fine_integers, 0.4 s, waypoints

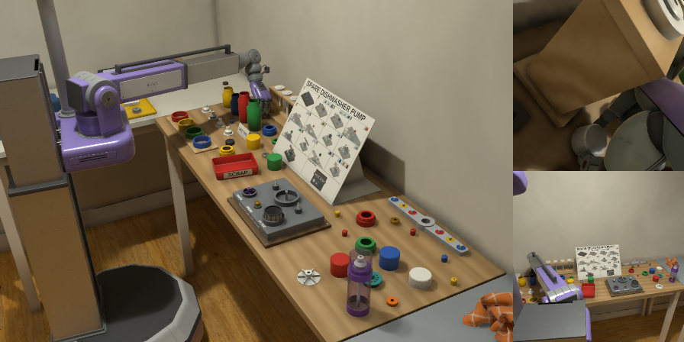R 700 256 864, -20 8 -98, 31 -94 -14, 9, tips 15 27 122, 16 70 123, 7 33 79, -8 29 71, -17 31 62. Base. Camera 71 -1852 1856, 24 83 -50, 95 -30 -5
70035,25602,86350,-29756,-5003,2778,931,1513,2705,12166,1551,6973,12284,664,3299,7899,-824,2938,7130,-1652,3082,6188,0,0,0

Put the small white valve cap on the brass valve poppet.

70019,25612,92637,-29755,-5003,2778,0,1800,5115,11271,1851,4473,11684,666,3154,7255,-816,2873,6502,-1649,3059,5757,-6,27,0
